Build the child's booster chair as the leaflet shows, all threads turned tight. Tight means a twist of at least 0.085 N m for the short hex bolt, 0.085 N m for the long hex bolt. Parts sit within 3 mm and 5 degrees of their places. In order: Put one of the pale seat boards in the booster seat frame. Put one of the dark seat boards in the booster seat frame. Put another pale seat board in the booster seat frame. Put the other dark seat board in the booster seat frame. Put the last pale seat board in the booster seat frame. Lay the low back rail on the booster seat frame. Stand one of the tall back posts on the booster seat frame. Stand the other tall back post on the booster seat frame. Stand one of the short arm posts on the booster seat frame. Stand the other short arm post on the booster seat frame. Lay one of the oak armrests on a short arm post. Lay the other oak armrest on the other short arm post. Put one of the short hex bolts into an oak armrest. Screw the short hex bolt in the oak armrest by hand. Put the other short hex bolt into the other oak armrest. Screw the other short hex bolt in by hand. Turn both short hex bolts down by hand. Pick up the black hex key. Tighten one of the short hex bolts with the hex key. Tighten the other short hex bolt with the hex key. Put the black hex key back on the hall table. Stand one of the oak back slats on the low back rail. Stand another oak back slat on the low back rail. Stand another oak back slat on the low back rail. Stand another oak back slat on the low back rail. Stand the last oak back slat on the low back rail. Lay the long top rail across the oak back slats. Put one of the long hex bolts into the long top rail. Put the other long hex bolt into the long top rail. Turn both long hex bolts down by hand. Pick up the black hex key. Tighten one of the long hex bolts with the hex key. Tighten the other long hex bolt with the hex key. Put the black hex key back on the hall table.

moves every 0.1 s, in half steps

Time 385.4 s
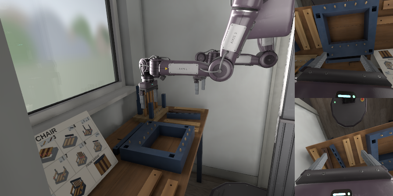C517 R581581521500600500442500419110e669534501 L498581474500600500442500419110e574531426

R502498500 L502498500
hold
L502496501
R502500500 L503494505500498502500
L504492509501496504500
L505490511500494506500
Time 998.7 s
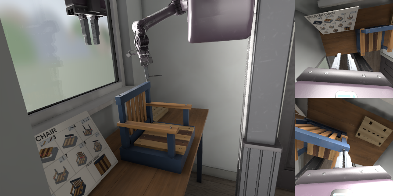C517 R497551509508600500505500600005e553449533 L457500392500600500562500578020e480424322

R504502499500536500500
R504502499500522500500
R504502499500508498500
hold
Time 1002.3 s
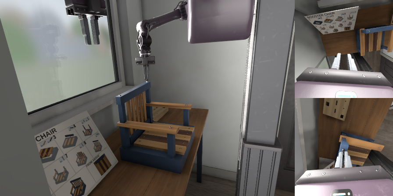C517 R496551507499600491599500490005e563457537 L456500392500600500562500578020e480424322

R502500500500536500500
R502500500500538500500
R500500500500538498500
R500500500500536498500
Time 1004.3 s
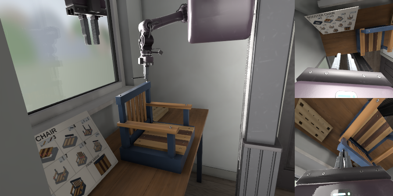C517 R495551508492600497535500406005e566460537 L457500392500600500562500578020e480424322

R502500501500516500500
R502500501500532500500
R502500501500536500500
R502500501500538500500e489496499
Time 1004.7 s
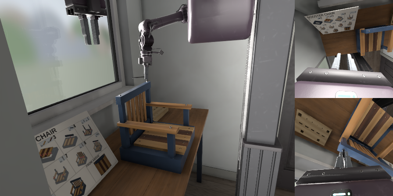C517 R495551508491600499513500401005e566461537 L456500392500600500562500578020e480424322

R502500501500538500500
R502500501500538500500
R502500501500536500500
R502500501500534500500
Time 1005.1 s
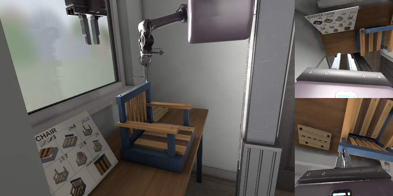C517 R495551509491600501484500401005e565461537 L456500392500600500562500578020e480424322

R502500500500522500500
hold
hold
R502500501500512500500
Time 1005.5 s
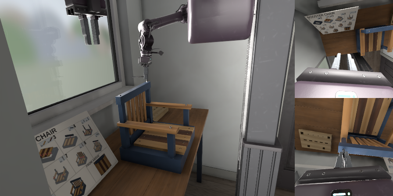C517 R495551509491600502476500403005e565461537 L457500392500600500562500578020e480424322

R504500501500526500500
R504500501500532500500
R502500501500532500500
R502500501500532500500
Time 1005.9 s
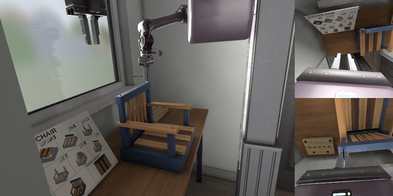C517 R495551509492600503457500410005e565462537 L456500392500600500562500578020e480424322

R504500501502532500500
R504500501502532500500
R502500500500528500500
R502500500500518500500
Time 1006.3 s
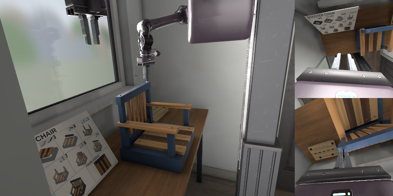C517 R495551509493600506436500423005e563463537 L456500392500600500562500578020e480424322

R502500500500506500500
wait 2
R504500499
R504500499500498500500
R502498500500492500500
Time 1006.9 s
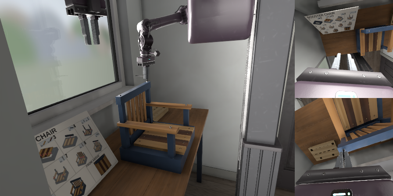C517 R495551509493600506435500424005e563463537 L456500392500600500562500578020e480424322

R502496500500488500500
R502494500500496500500
R502490500500508500500e491490498
R502490500500504500500
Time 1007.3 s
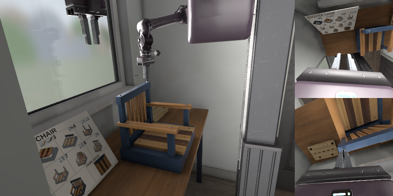C517 R495551509493600505438500422005e563462537 L456500392500600500562500578020e480424322

R502490500500494500500
R504490499
R502486500500500500500
hold
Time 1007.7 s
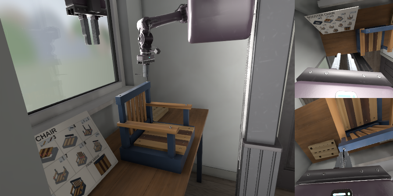C517 R495548510494600505439500421005e564461537 L457500392500600500562500578020e480424322

R501496498
hold
hold
R502498500500492502500
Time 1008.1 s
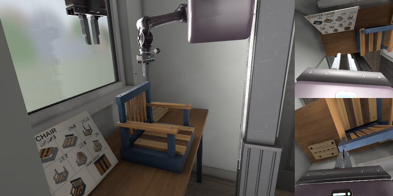C517 R495548509493600505439500421005e564461537 L456500392500600500562500578020e480424322

R504498499500484502500
R504500499500474500500
R501500498500466500500
R501498498500464500500
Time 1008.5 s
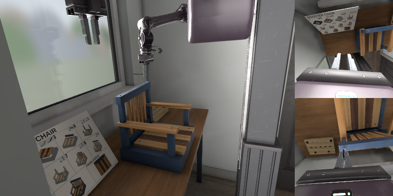C517 R495548509492600504458500409005e565461537 L457500392500600500562500578020e480424322

R503498497500464500500
R501498498500462500500
R501498498500462500500
R502498500500464500500
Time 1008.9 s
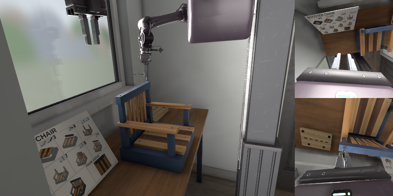C517 R495548509492600501485500401005e566460537 L457500392500600500562500578020e480424322

R504498499500464500500
R503498497500462500500e498492500
R503498497500462500500
R501498498500464502500
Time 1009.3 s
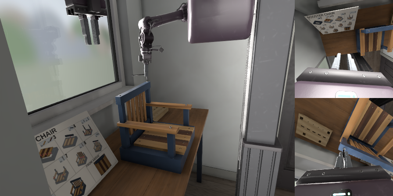C517 R495548509492600499511500401005e567459538 L457500392500600500562500578020e480424322

R501498498500464502500
R503498497500462500500
R504498499500462500500
R502498500500462500500
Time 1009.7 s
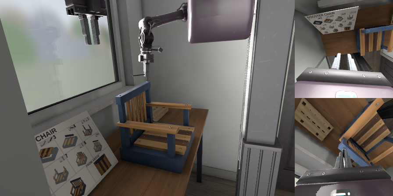C517 R496548509492600496542500409005e567459538 L457500392500600500562500578020e480424322

R501498498500464500500
R503498497500464500500
R503498497500462500500e491490498
R504498499500462500500
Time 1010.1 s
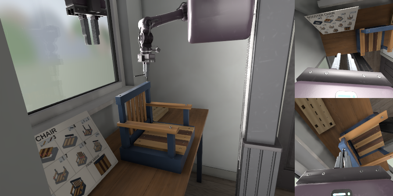C517 R496547509494600494566500425005e567458538 L457500392500600500562500578020e480424322

R502498500502464500500
R503500497500464500500
R503498497500462502500
R504498499500462502500
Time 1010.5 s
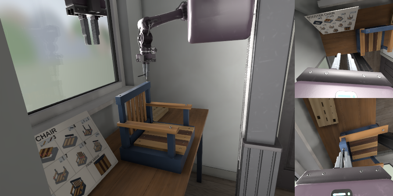C517 R496547508495600493585500447005e566457537 L456500392500600500562500578020e480424322

R504498499500464500500
R504498499500464500500
R502498500500462500500
R502498500500462500500
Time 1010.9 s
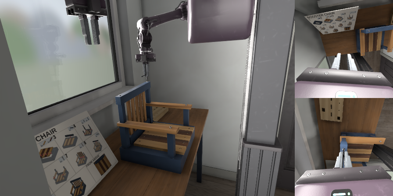C517 R496547509498600491597500474005e565457537 L457500392500600500562500578020e480424322

R503498497500464500500
R503498497500464500500e487490497
R504498499500464500500
R504498499500462500500
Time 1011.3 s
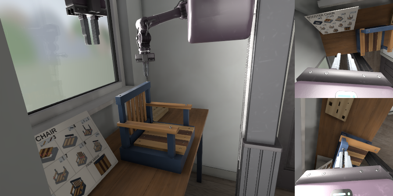C517 R496547509500600491600500502005e563455537 L457500392500600500562500578020e480424322

R504500499500462500500
R504500499500462500500
R504498499500464500500
R502498500500464502500
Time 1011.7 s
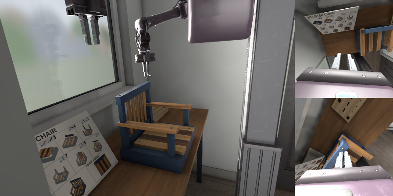C517 R497547509503600491595500531005e561455536 L456500392500600500562500578020e480424322

R502498500500462502500
R504498499500462500500
R504498499500464500500
R504498499500464500500e484488494
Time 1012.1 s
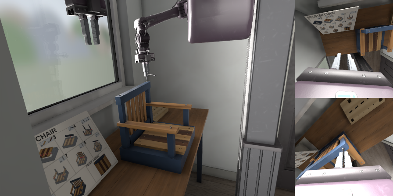C517 R497547509505600492582500557005e560454536 L457500392500600500562500578020e480424322

R504498499500462500500
R502498500500462500500
R502498500500464500500
R504498499500464500500
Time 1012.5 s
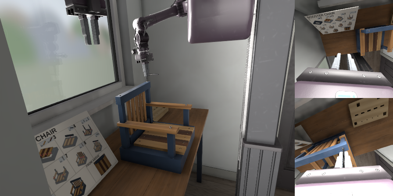C517 R497547509507600494565500576005e558452535 L457500392500600500562500578020e480424322

R504498499500462500500
R504498499500462500500
R504498499500464502500
R502498500500464502500
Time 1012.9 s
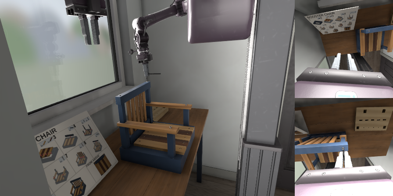C517 R497547509508600496538500593005e557451535 L456500392500600500562500578020e480424322

R502498501500462500500
R502498501500462500500
R504498499500464500500e486490493
R504500499500464500500
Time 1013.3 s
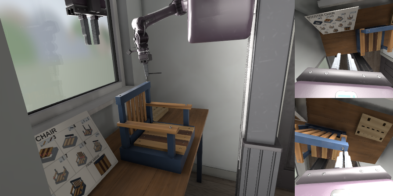C517 R497547509509600499509500600005e555450534 L456500392500600500562500578020e480424322

R502498500500464500500
R502498500500462500500
R502498500500462500500
R502498500500464500500
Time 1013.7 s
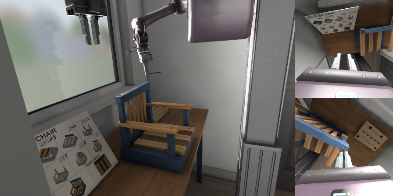C517 R497547509509600501480500598005e554448533 L457500392500600500562500578020e480424322

R502498500500468502500
R504498499500474502500
R504498501500482500500
R504500501500490500500
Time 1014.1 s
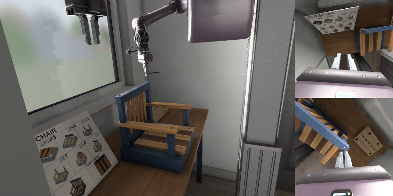C517 R497547510508600503463500593005e554448533 L457500392500600500562500578020e480424322

R502500500
hold
hold
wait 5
R503504497500502500500
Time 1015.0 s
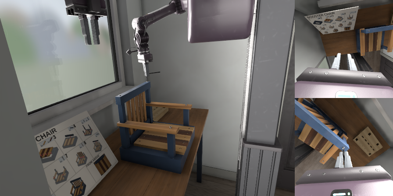C517 R497547509508600503463500593005e554448533 L457500392500600500562500578020e480424322

R503510497
R503512497500502502500
R501510498
R502508500
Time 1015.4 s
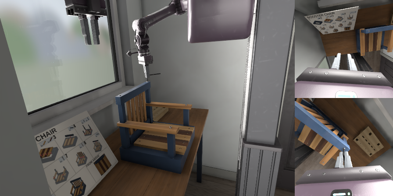C517 R498549509507600503464500593005e554449533 L456500392500600500562500578020e480424322

R502506500
R502504500
R502504500
hold
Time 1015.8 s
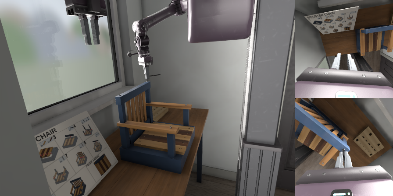C517 R497551509507600503464500593005e554450533 L457500392500600500562500578020e480424322

hold
R503498497500516500500e495496497
R503498497500532500500
R503498497500538500500
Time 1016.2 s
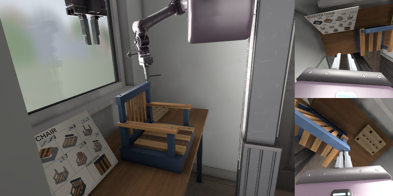C517 R498551509507600502472500596005e554449533 L457500392500600500562500578020e480425322

R503498497500538500500
R503498497500538500500
R503498497500538500500
R501498498500538500500
